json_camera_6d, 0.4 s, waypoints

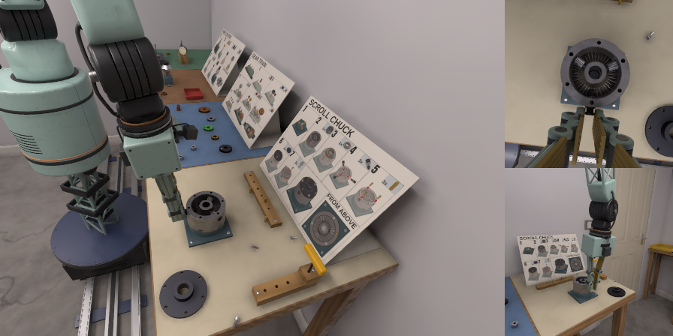R -186 102 602, 2 75 66, 34 61 -71, 14. Base. Camera 1419, 9 -78 -62
{"arm": {"position": [-0.186, 0.102, 0.602], "rotation": [0.942, -0.234, 0.241, 0.336, 0.613, -0.715], "gripper": 0.014}, "base": [0.000, 0.000, 0.000]}

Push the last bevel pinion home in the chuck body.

{"arm": {"position": [-0.183, 0.102, 0.603], "rotation": [0.942, -0.239, 0.238, 0.336, 0.613, -0.715], "gripper": 0.024}, "base": [0.000, 0.000, 0.000]}
